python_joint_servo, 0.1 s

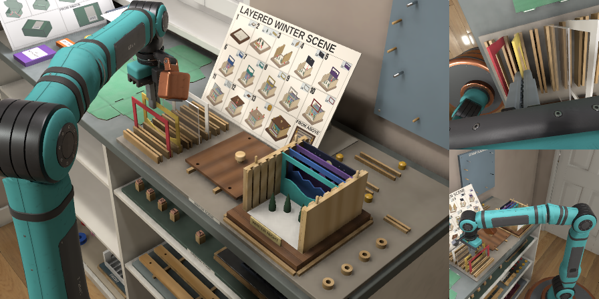R joints -54 -1 99 0 82 128, 404 474 117, 0 0 -100, 96 29 0, 2. Base. Camera 61 -754 875, 33 74 -58, 91 -40 -1
arm.servo_j([-0.945, -0.021, 1.733, -0.001, 1.422, 2.225])
arm.gripper.move(0.002)
base.move(0.000, 0.000, 0.000)

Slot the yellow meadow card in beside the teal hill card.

arm.servo_j([-0.942, -0.023, 1.705, 0.000, 1.452, 2.223])
arm.gripper.move(0.000)
